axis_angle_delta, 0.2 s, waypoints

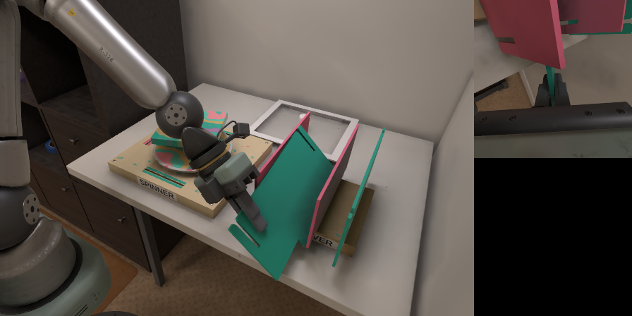R 264 -351 99, -5 -69 -72, -9 -72 69, 5. Base. Camera -55 -499 507, 69 40 -61, 51 -86 0

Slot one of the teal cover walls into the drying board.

position: 0.1 -0.2 0.8; rotation: 0.97 0.17 0.17 3.0; gripper: 0.0
base: 0.0 0.0 0.0
